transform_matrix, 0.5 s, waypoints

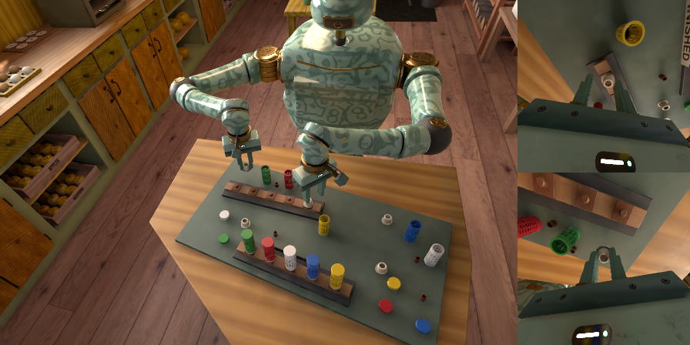R 450 -235 72, 0 0 -100, 45 -89 -1, 20. L 534 0 84, 1 0 -100, 72 -69 1, 38. Base. Camera 1092 89 808, -62 -27 -74, -29 95 -11
right matrix: 0.893 0.449 -0.003 0.450 0.449 -0.893 0.004 -0.235 -0.001 -0.005 -1.000 0.072; gripper: 0.020
left matrix: 0.693 0.721 0.006 0.534 0.721 -0.693 -0.002 0.000 0.002 0.006 -1.000 0.084; gripper: 0.038
base: 0.000 0.000 0.000

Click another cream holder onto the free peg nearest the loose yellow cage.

right matrix: 0.813 0.583 -0.006 0.512 0.583 -0.813 0.002 -0.247 -0.004 -0.005 -1.000 0.080; gripper: 0.015
left matrix: 0.694 0.720 -0.001 0.533 0.720 -0.694 -0.004 0.105 -0.003 0.002 -1.000 0.084
base: 0.000 -0.001 -0.001
